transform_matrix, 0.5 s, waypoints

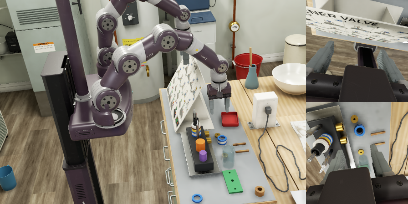R 526 -82 199, 2 1 -100, 100 -1 2, 55. L 425 234 314, 0 0 -100, 0 -100 0, 94. Base. Camera 221 -1419 1131, 1 84 -54, 99 -7 -9
right matrix: 0.009 1.000 0.016 0.526 1.000 -0.010 0.012 -0.082 0.012 0.016 -1.000 0.199; gripper: 0.055
left matrix: 1.000 -0.001 0.000 0.425 -0.001 -1.000 0.001 0.234 0.000 -0.001 -1.000 0.314; gripper: 0.094
base: 0.000 0.000 0.000

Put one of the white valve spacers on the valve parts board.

right matrix: 0.010 1.000 0.005 0.426 1.000 -0.010 0.004 -0.074 0.004 0.005 -1.000 0.199
left matrix: 1.000 0.000 -0.002 0.423 0.000 -1.000 0.000 0.234 -0.002 0.000 -1.000 0.314
base: 0.001 0.000 0.000
